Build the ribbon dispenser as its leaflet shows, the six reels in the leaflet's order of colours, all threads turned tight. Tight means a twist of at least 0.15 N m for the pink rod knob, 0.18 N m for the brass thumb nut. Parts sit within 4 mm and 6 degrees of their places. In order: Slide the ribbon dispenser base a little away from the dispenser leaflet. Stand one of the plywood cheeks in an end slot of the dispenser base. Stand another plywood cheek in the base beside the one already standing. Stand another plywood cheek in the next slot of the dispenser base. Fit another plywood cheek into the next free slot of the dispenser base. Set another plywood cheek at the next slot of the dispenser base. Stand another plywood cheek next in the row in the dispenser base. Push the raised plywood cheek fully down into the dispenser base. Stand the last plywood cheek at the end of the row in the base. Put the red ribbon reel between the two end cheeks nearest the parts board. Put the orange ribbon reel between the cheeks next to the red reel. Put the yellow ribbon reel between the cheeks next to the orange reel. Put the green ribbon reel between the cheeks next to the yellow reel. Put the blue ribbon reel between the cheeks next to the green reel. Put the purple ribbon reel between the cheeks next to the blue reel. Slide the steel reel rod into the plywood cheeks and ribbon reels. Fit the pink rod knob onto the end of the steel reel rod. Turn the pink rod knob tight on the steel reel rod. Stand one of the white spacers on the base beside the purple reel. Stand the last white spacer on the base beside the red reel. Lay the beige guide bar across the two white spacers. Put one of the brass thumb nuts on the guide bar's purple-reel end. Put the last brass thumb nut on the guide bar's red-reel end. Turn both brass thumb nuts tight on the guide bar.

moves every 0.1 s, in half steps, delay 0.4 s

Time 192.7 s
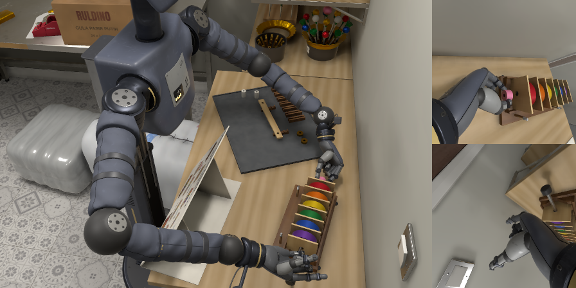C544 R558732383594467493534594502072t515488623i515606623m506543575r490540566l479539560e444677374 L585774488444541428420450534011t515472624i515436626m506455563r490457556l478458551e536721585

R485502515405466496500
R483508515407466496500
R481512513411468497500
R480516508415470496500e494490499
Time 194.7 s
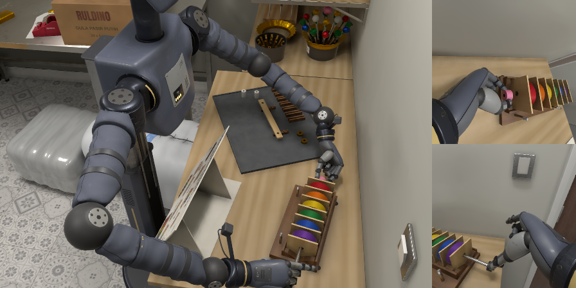C544 R543743390554571544584458465072t515488623i515606623m506543575r490540566l479539560e435672373 L585774488444541428420450533011t515472624i515436626m506455563r490457556l478458551e536721585

hold
R498512498t500505501i500489502
R498530491498500500500t500512502i500482502
R493558484t500513501i500483501
R492582478t500513500i500488500e536536503
R490600476500502500500t500510500i500488500e539554508
R492602478t500512500i500489500
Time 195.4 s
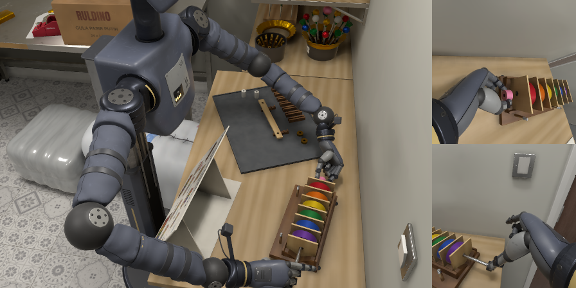C544 R543744389554571544584458465070t515488623i515604624m506543575r490540566l479539560e436672373 L585774488444541428420450534011t515472624i515436626m506455563r490457556l478458551e536721585

R500582500t500513500i500495500
R510554524t500501500
R514526533t500503500i500494500m500500499r500500499l500500499
R513508529i500497500r500500501l500499500
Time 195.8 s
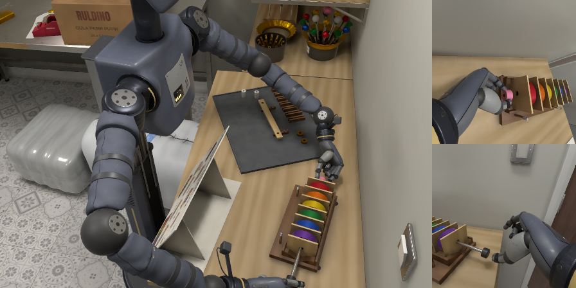C544 R542760385554572544584458465044t515505624i515584625m506543575r490540566l479539560e443679374 L585774488444541428420450533011t515472624i515436626m506455563r490457556l478458551e536721585

R507500518t500504500i500498500r500500501
Rt500504500r500500501
Ri500497500r500500499
Rt501507499i501492499m500500498r500500497l500501498
